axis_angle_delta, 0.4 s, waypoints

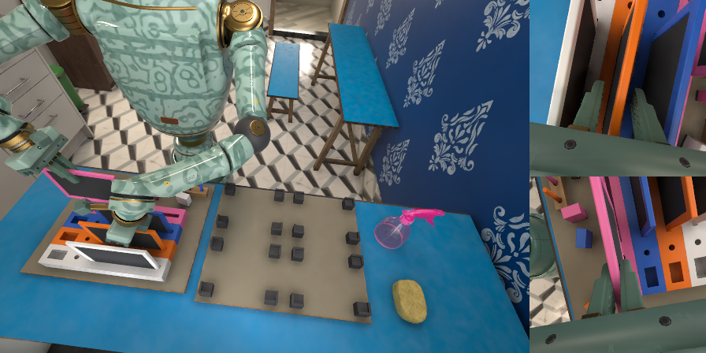R 439 -137 199, 0 38 -93, 100 0 0, 7. L 543 15 129, 0 -43 -90, -100 0 0, 31. Base. Camera 775 354 724, -62 -1 -79, -10 99 7

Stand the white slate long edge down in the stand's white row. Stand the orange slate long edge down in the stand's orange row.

right position: 0.1 3.3 -0.6; gripper: 0.0
left position: 0.0 1.7 3.4; rotation: -0.85 -0.12 0.52 0.1
base: 0.0 0.0 0.0
